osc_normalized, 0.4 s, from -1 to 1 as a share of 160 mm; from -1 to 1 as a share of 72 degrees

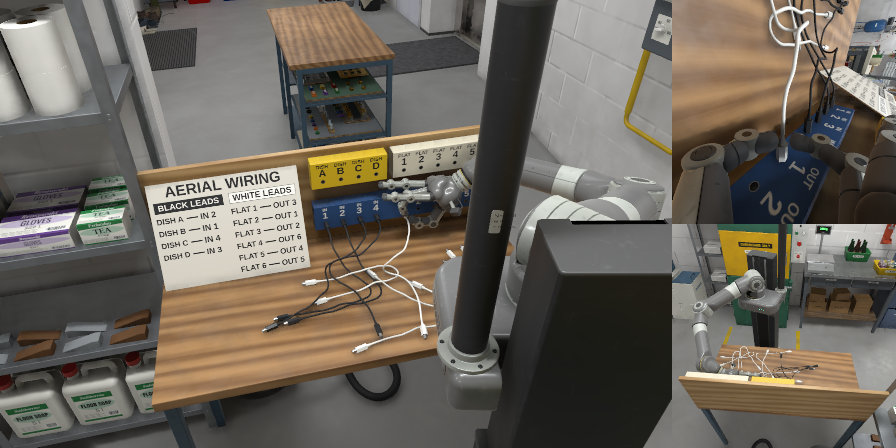R 632 194 84, -8 80 -60, -13 59 80, 12, tips 0 -19 158, 30 123 158, 0 17 160, -30 121 160. Base. Camera -558 301 944, 80 7 -59, 5 -100 -4

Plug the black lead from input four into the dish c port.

[-0.013, -0.029, 0.018, 0.000, 0.000, 0.000, 0.77, 0.000, 0.000, 0.000, 0.000, 0.000, 0.000, 0.000, 0.006, -0.001, 0.000, 0.006, -0.005, 0.000, 0.000, 0.000]
